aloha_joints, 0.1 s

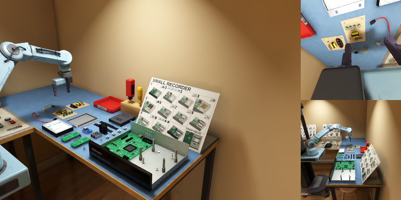R joints -48 60 -45 63 15 85 73, 638 314 166, 1 0 -100, -100 1 -1, 72. Torso joints 539. Base. Camera -118 -935 656, 72 58 -37, 63 -78 2
[-0.835, 1.042, -0.781, 1.092, 0.266, 1.480, 1.266, 1.00, 0.539, 0.000, 0.000, 0.000]

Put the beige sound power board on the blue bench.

done
